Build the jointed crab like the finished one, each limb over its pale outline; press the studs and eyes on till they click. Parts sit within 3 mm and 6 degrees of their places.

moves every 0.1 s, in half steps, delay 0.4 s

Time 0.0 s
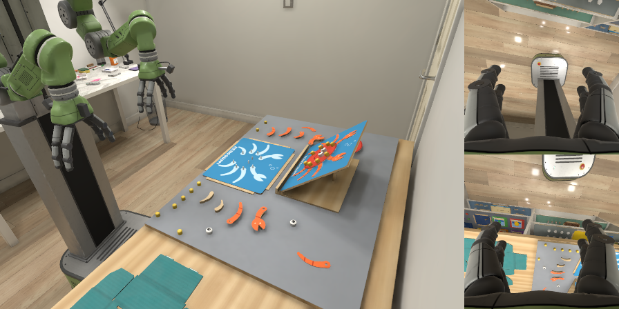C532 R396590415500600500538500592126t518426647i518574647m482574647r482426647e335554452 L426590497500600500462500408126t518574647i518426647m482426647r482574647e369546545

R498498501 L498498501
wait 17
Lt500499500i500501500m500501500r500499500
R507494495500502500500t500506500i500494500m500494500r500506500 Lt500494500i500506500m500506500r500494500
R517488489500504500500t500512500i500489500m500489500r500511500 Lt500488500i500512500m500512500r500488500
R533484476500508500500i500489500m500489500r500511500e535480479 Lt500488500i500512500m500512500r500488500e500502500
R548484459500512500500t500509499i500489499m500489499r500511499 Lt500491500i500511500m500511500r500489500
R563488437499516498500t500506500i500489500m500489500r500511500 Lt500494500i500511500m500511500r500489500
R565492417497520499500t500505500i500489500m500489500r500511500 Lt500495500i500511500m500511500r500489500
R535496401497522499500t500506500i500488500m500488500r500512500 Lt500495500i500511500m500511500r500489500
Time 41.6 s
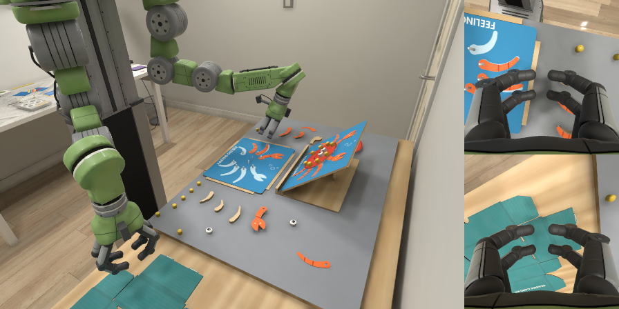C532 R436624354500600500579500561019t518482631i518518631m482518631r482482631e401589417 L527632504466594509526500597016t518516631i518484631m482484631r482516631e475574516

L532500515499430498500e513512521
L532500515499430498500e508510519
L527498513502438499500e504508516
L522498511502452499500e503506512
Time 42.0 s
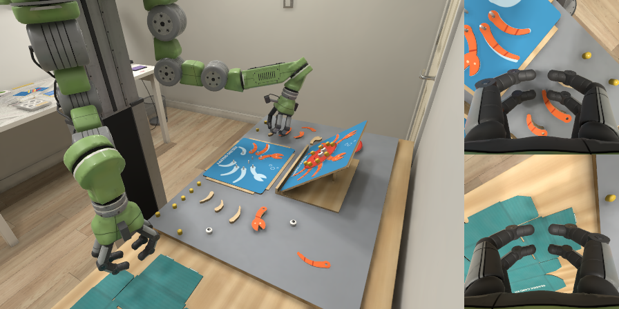C532 R436624354500600500579500561019t518482631i518518631m482518631r482482631e401589417 L535632507466594491472499596016t518516631i518484631m482484631r482516631e480576520

L516498507499466498500e501506508
L509498505499478498500e500506504
Le501506502
L498498501500498500500
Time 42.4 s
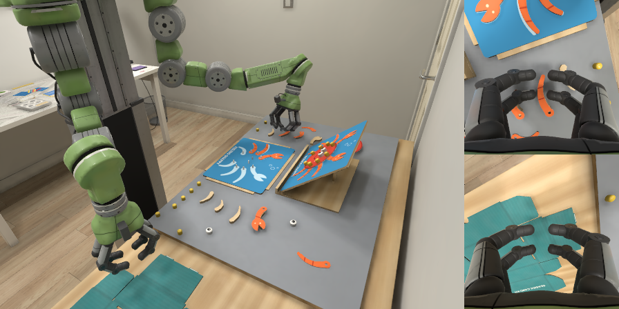C532 R436624354500600500579500561019t518482631i518518631m482518631r482482631e401589417 L542632509474594477431499573016t518516631i518484631m482484631r482516631e481578524

hold
hold
L498500501
hold
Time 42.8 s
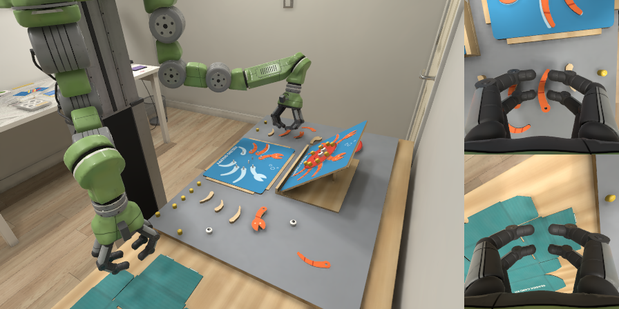C532 R436624354500600500579500561019t518482631i518518631m482518631r482482631e401589417 L544632510478594473422500563016t518516631i518484631m482484631r482516631e481579524

hold
L497508499
L495518498499502498500
L495520498
L497518499
L498514501
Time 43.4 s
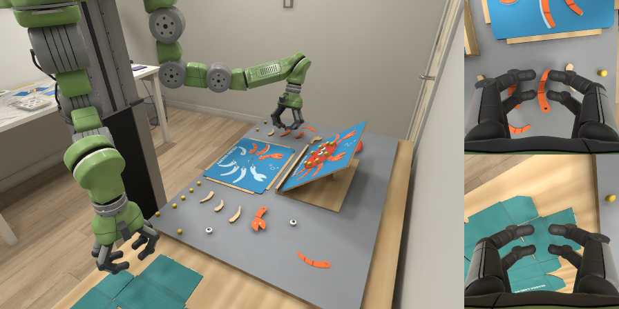C532 R436624354500600500579500561019t518482631i518518631m482518631r482482631e401589417 L544632509478594473422500563016t518516631i518484631m482484631r482516631e481579524

L498508501
L498504501
hold
hold
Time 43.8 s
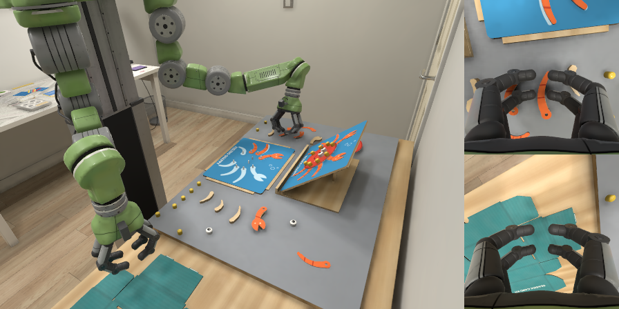C532 R436624354500600500579500561019t518482631i518518631m482518631r482482631e401589417 L544637509478594473423500563016t518516631i518484631m482484631r482516631e480582524

Lt500498500i500503500m500503500r500497500
Lt500496500i500505500m500505500r500495500
Lt500496500i500505500m500505500r500495500
Lt500496500i500506500m500505500r500495500
Lt500497500i500506500m500501500r500499500
Lt500497500i500506500
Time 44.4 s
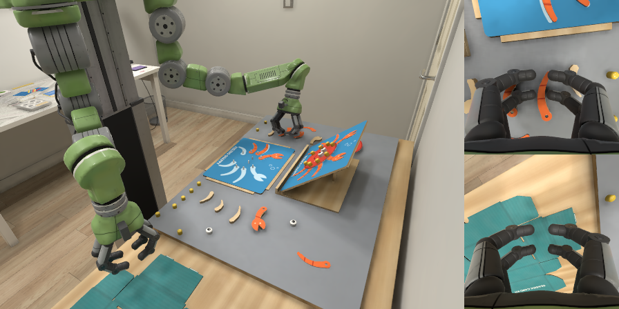C532 R436624354500600500579500561019t518482631i518518631m482518631r482482631e401589417 L544637509479594473423500563014t518515631i518485631m482485631r482515631e480582524

Lt500496500i500505500m500500499
Lt500496499
L498498501t500496499
L498492501t500500499i500503498m500503499r500497498
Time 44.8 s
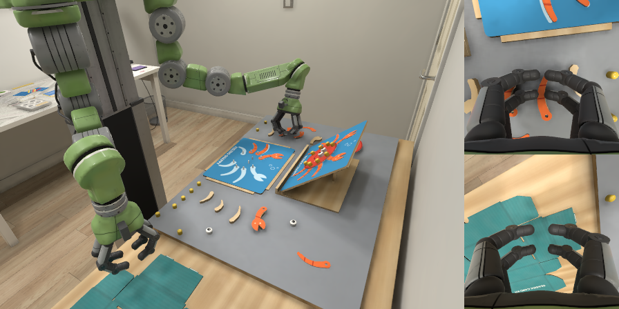C532 R436624354500600500579500561019t518482631i518518631m482518631r482482631e401589417 L544637509479594473423500563002t518510631i518492631m482488631r482512632e480582524

L497486499t500499499i500504497m500504498r500496498
L493478492i500505497m500504498r500495498
L484476483t500498499
L475478465500498500500
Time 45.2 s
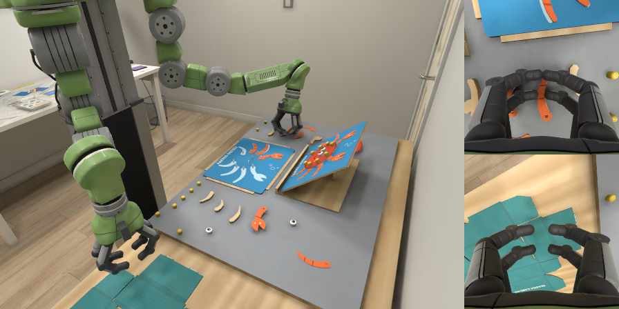C532 R436624354500600500579500561019t518482631i518518631m482518631r482482631e401589417 L544637509479594473423500563000t518507631i518494632m482487631r482512631e480582524

L463486446500494500500
L447494424500492500500
L435498410500490500500
L432498403500490500500
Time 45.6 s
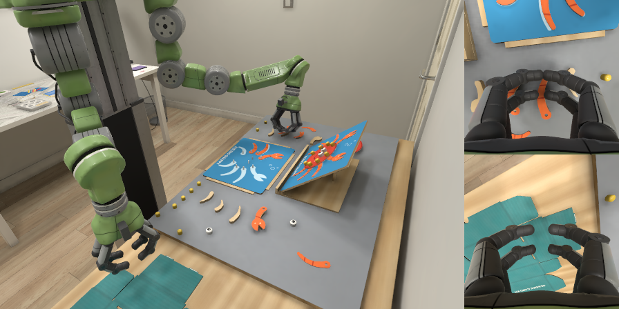C532 R436624354500600500579500561019t518482631i518518631m482518631r482482631e401589417 L542633506479594473422501563000t518508631i518495631m482488631r482512631e477581523

L431500401498490501500
Re502498499 L431500401499490503500e459526484
L431500401499490503500i500503498
L432500403498490501500t500499498
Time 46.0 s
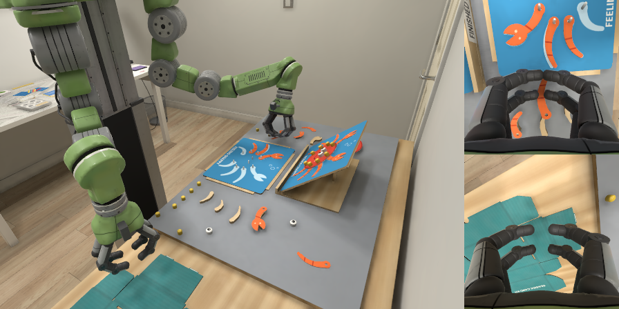C532 R436624354500600500579500561019t518482631i518518631m482518631r482482631e401589417 L529631486482594473418500557000t518508631i518495631m482488631r482512631e466587518

L432500403498490501500
Re500498500 L433500400498490501500t500499499e481518484
L435500404498490501500
L443500420498490501500
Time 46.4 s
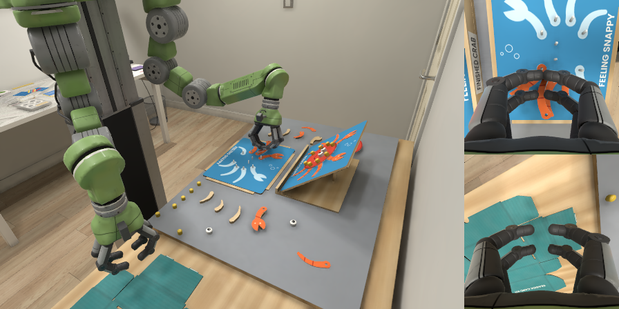C532 R436624354500600500579500561019t518482631i518518631m482518631r482482631e401589417 L516632467483594472414500552000t518508631i518495631m482488631r482512631e458593515

L456500436496492502500
L471500456
L483502475497498499500
L494502490
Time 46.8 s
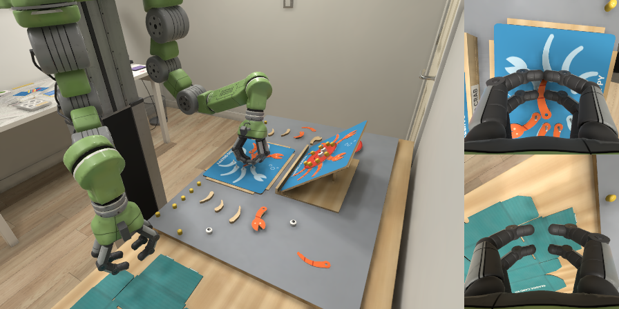C532 R436625353500600500579500561019t518482631i518518631m482518631r482482631e401589417 L500632445485594471410500545000t518508630i518496630m482488631r482512631e454597511

L497502499
L498502501
hold
hold
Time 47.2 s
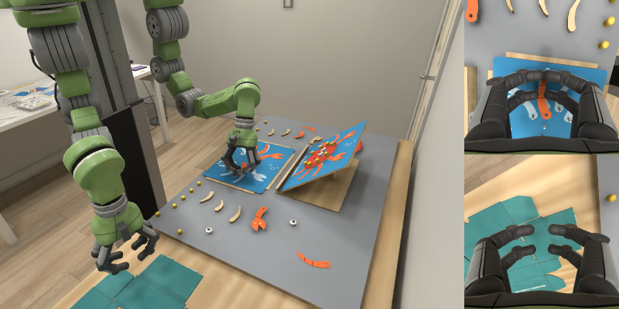C532 R436625353500600500579500561019t518482631i518518631m482518631r482482631e401589417 L496633438486594469409500543000t518508630i518496630m482488631r482512631e454598510

hold
L499502503
L498508501501502502500
L498512501t500499499
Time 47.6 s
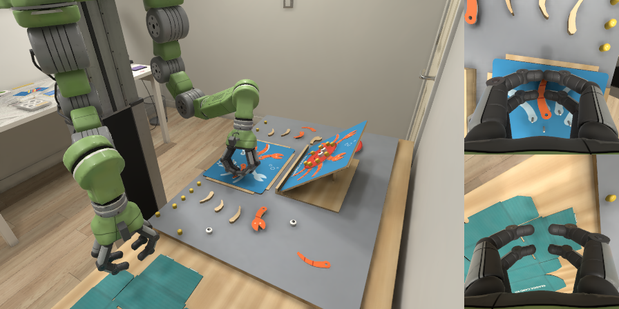C532 R436625353500600500579500561019t518482631i518518631m482518631r482482631e401589417 L496633438486594469409501543000t518508630i518496630m482488631r482512631e454598510

L499512503
L499512503
L499512503
L500508500
L499506503
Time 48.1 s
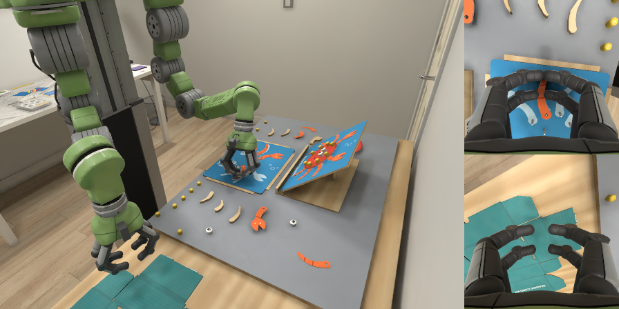C532 R436625353500600500579500561019t518482631i518518631m482518631r482482631e401589417 L496635438485594470410500543000t518509630i518496630m482488631r482512631e454599510

Li500502499
L499502503
hold
hold
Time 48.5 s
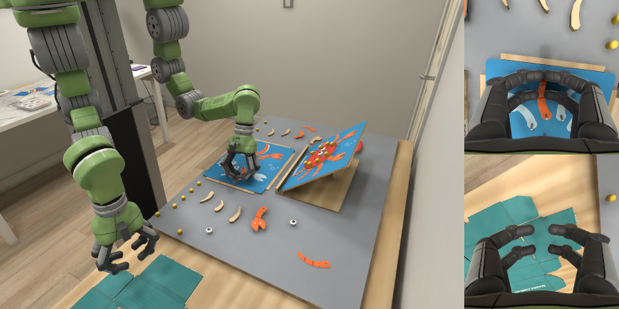C532 R436624354500600500579500561019t518482631i518518631m482518631r482482631e401589417 L496637438485594469410500543000t518509630i518496630m482488631r482511631e454599510

Lt500499500i500501499r500497499
Lt500503500i500495500m500501499r500500499
Lt500507501i500489501m500497500r500504500
Lt500508500i500488500m500496500r500505500
hold
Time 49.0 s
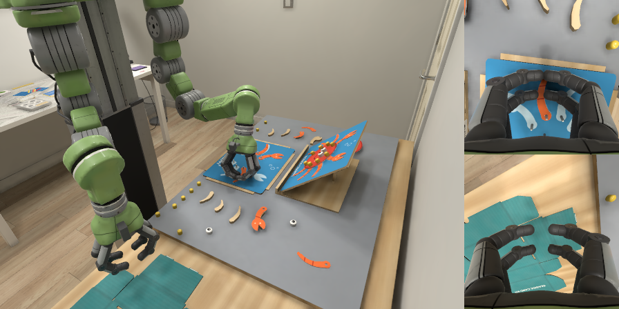C532 R436625354500600500579500561019t518482631i518518631m482518631r482482631e401589417 L496637438485594470410500543000t518509630i518495630m482488631r482511631e454599510

Lt500502500i500496500m500496501r500505501
Li500499500m500496501
hold
L499496503r500503501
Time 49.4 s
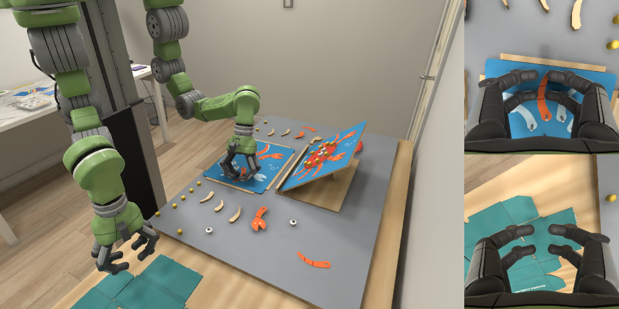C532 R436625353500600500579500561019t518482631i518518631m482518631r482482631e401589417 L496637438485594470410500543015t518516630i518485630m482486630r482514630e454599510

L499490503m500498501
L504482505m500500501r500501501
L512474513m500501500r500498500
L523474525m500502500
L537482543500502500500
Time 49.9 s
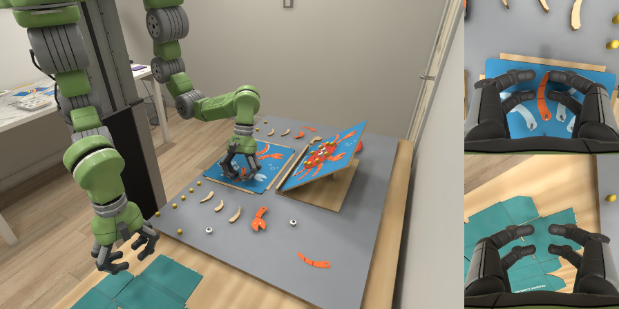C532 R436625353500600500579500561019t518482631i518518631m482518631r482482631e401589417 L496637438485594470410500543017t518517631i518484630m482483631r482518631e454599510

L555488560500506500500
L573496578500506500500
L584498589500506500500
L587500592500506500500
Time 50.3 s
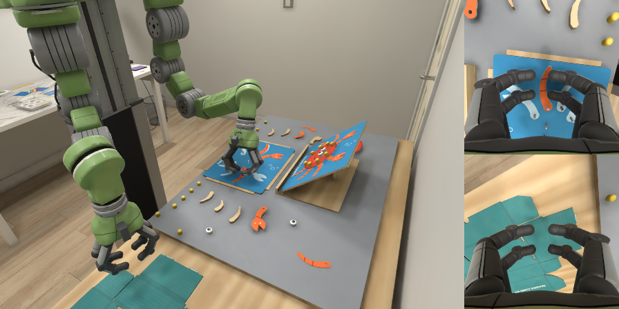C532 R436625353500600500579500561019t518482631i518518631m482518631r482482631e401589417 L500632441485594469410500543017t518517631i518484630m482483631r482517631e455597510

L587500590500506500500
L585500592502506499500e550468512
L585498591501506497500e555466512
L587498590501506497500e562468514
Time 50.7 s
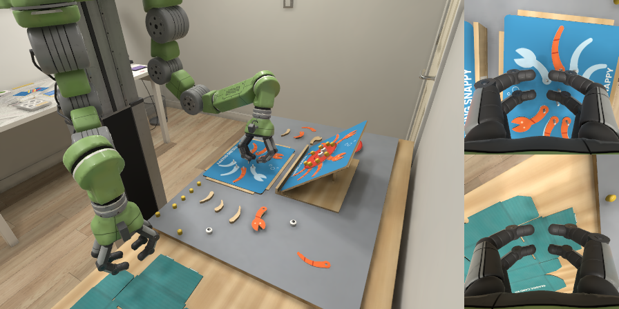C532 R436624354500600500579500561019t518482631i518518631m482518631r482482631e401589417 L518631460483594469412500548017t518516631i518484630m482484631r482516631e462594513

Re500502500 L587500592502506499500e570468517
Re502504499 L587500592502506499500e573464520
L577500583501506497500
L564498567501506497500
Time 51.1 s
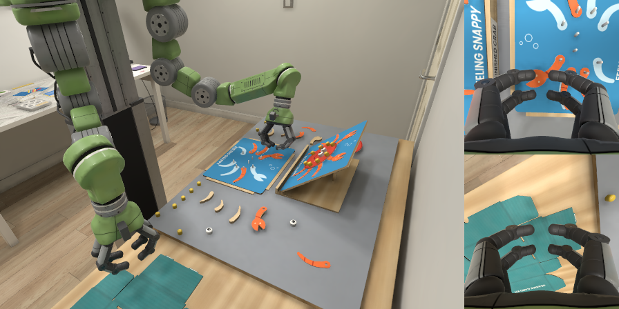C532 R436624354500600500579500561019t518482631i518518631m482518631r482482631e401588417 L534632477482594470414500551017t518516631i518484630m482484631r482516631e474587516

L546496550
L528496532
L513498516
hold
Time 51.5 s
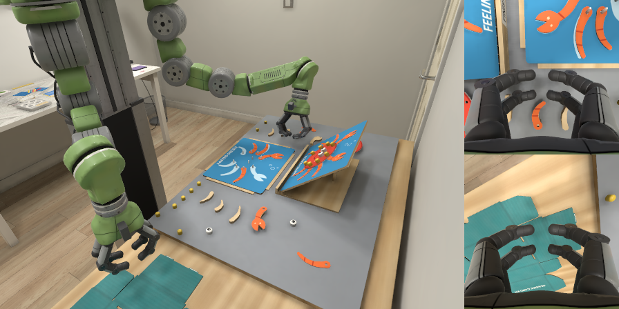C532 R436624354500600500579500561019t518482631i518518631m482518631r482482631e401589417 L552632496480593471417500555017t518516631i518484630m482484631r482516631e489580520

hold
hold
hold
hold
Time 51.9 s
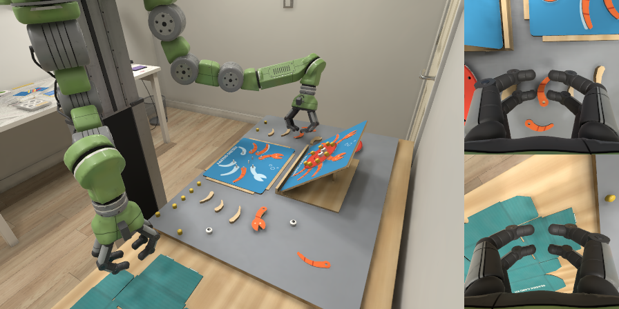C532 R436624354500600500579500561019t518482631i518518631m482518631r482482631e401589417 L557632502480594471417500556017t518516631i518484630m482484631r482516631e493578522

L497508499502502499500
L497518499
L497520499
L498518501
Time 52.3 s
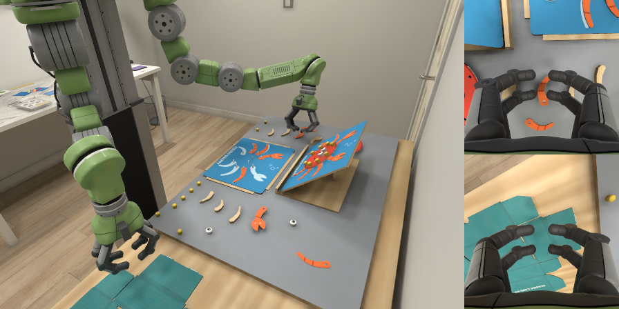C532 R436624354500600500579500561019t518482631i518518631m482518631r482482631e401589417 L557632502480594472417500556017t518516631i518484630m482484631r482516631e493578522

L498514501
L498508501
L498504501
hold
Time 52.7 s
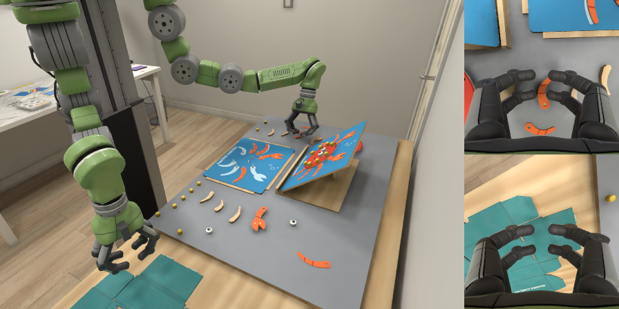C532 R436624354500600500579500561019t518482631i518518631m482518631r482482631e401589417 L557636501480594472418499557017t518516631i518484630m482484631r482516631e493580521

hold
hold
hold
Lt500498500i500503500m500503500r500497500
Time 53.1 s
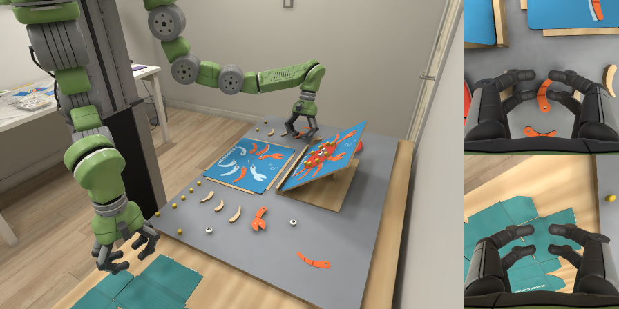C532 R436624354500600500579500561019t518482631i518518631m482518631r482482631e401589417 L557637501480594472418500557017t518516631i518484630m482484631r482516631e493581521

Lt500495500i500505500m500505500r500495500
Lm500505500r500495500
Lt500496500i500505500m500505500r500495500
Lt500497500i500505500m500500499r500500499
Lt500497500i500505500m500500499r500500499
Lt500496500i500505500
Lt500496500i500505500
Lt500496500
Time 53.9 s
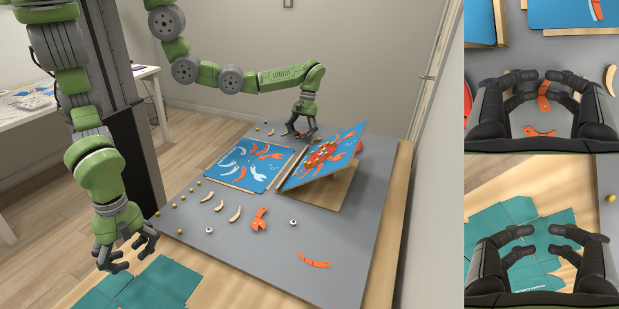C532 R436624354500600500579500561019t518482631i518518631m482518631r482482631e401589417 L557637501480594472418500557006t518511631i518489631m482488631r482513632e493581522

Lt500501499i500501499r500498499
Lt500500498i500503497m500503498r500496498
L498492501
L497484499499502498500t500497499i500504498m500505498r500495498
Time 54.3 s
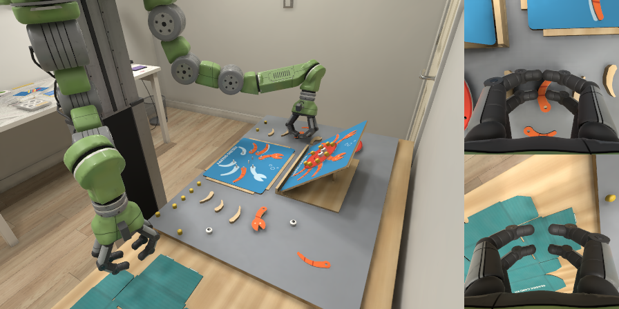C532 R436624354500600500579500561019t518482631i518518631m482518631r482482631e401589417 L557637501480594472418499557000t518507631i518494631m482487631r482514631e493581521

L496478491t500498499i500503499m500503499r500496498
L492476480500504500500
L474478468500508500500
L448486458500514500500
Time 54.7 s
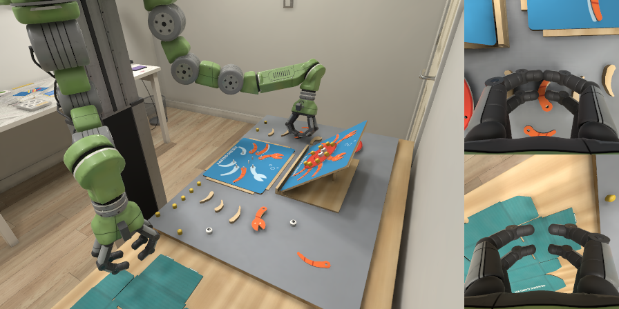C532 R436624354500600500579500561019t518482631i518518631m482518631r482482631e401589417 L557635501481594472418500557000t518508630i518495630m482488630r482513630e492580521

L420494448501518502500
L398496442501520502500
L390498442498522501500
L388500442498524501500
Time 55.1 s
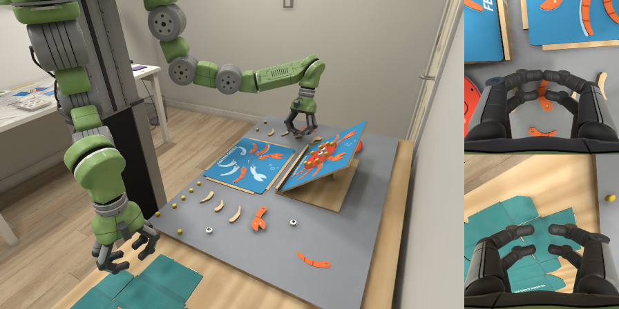C532 R436624354500600500579500561019t518482631i518518631m482518631r482482631e401589417 L552632495480594474421500562000t518508630i518495630m482488630r482513630e488580519

L388500442499524503500
L388500444501522502500
L388502444499522503500
L388502444499522503500
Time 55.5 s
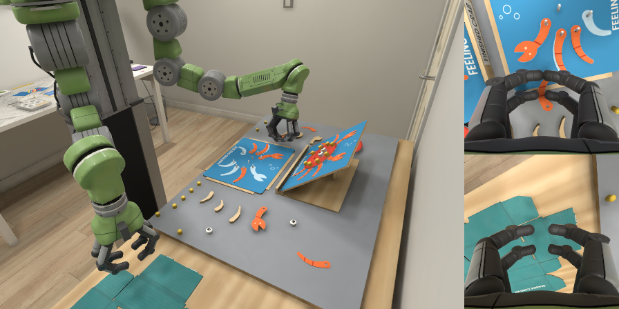C532 R436624354500600500579500561019t518482631i518518631m482518631r482482631e401589417 L530631482476594477432501574000t518508630i518495630m482488630r482513630e471584516

L388500444499522503500
L391500445499522503500
L405502453499520503500
L425504464499516503500
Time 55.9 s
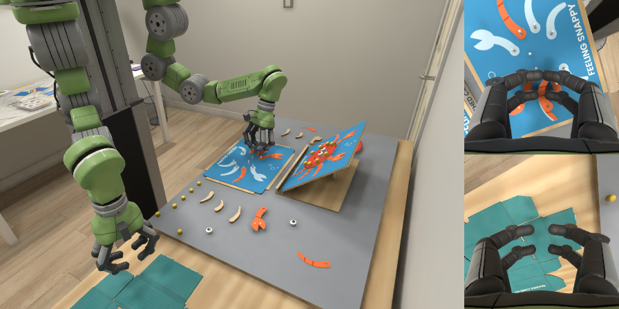C532 R436625354500600500579500561019t518482631i518518631m482518631r482482631e401589417 L503632469472594482447500585000t518508630i518495630m482488630r482513630e455587516

L449504476499510503500
L471504486499506503500i500502499
L487504495
L496502500
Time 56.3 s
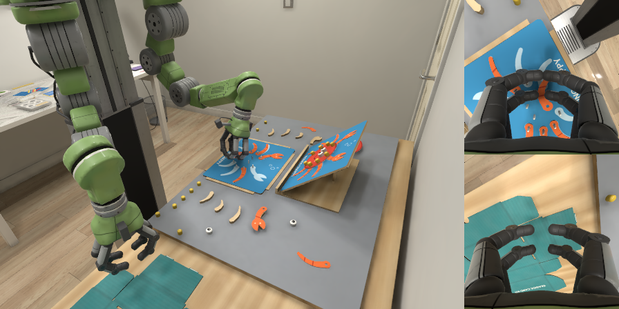C532 R436625353500600500579500561019t518482631i518518631m482518631r482482631e401589417 L484632459470594486459500591000t518508630i518495630m482488630r482513630e447590518

hold
L499502503t500499500
hold
hold
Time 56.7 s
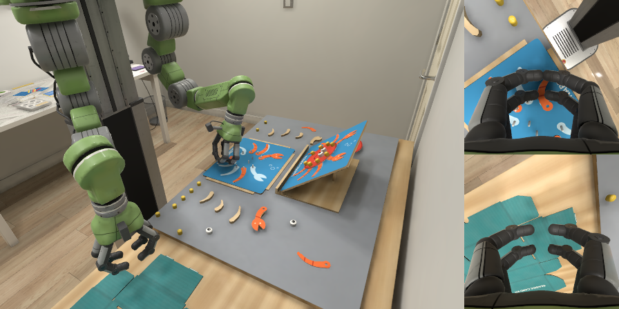C532 R436625353500600500579500561019t518482631i518518631m482518631r482482631e401589417 L482633458469594487460500592000t518508630i518495630m482488630r482513630e447591518

Lt500499499
hold
L498498501500502500500
L499498503499512498500
L498500505499522498500
L498502505500526500500
L497502503500526500500
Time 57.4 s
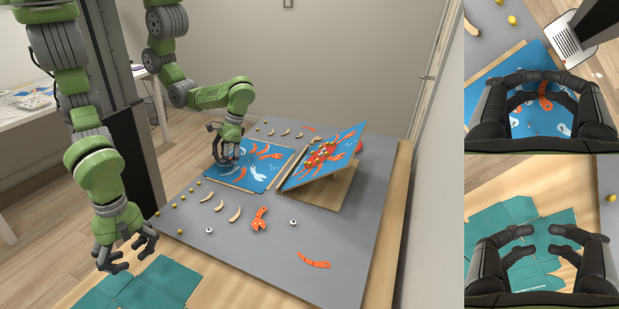C532 R436625354500600500579500561019t518482631i518518631m482518631r482482631e401589417 L482633458468594487460500592000t518508630i518495630m482488630r482513630e447591518

L499502503500516500500
L499504503
L499506503
L499510503
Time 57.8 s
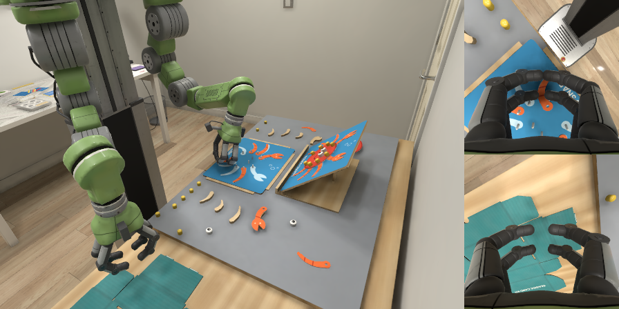C532 R436624354500600500579500561019t518482631i518518631m482518631r482482631e401589417 L482633459467594492475500597000t518508630i518495630m482488630r482513630e448588516

L499512503t500498499
L500512500
L500510500
L499506503
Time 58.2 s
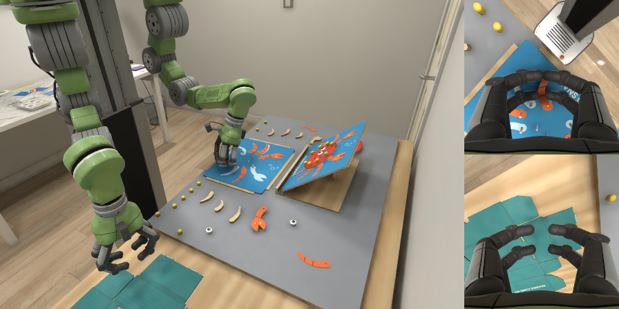C532 R436624354500600500579500561019t518482631i518518631m482518631r482482631e401589417 L481635459467594493480500598000t518508630i518495630m482488630r482513630e448588516

L499502503
hold
hold
hold
